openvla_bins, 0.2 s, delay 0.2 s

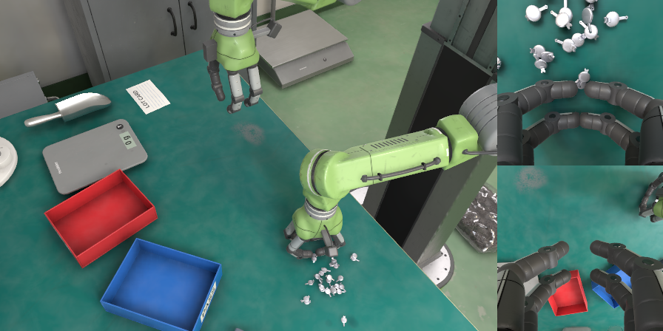R -26 -128 834, 0 65 76, 50 66 -56, 22, tips 18 -19 147, 18 19 146, -18 19 147, -18 -19 147. L 134 176 947, 0 65 76, -98 13 -12, 6, tips 18 11 130, 18 -10 130, -18 -6 130, -18 7 130. Camera 834, 0 -65 -76

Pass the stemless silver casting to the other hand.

128 128 128 128 128 128 44 128 128 128 128 128 128 128 128 128 128 128 128 128 127 128 128 128 128 0 128 128 128 128 128 128 128 128 128 128 128 128
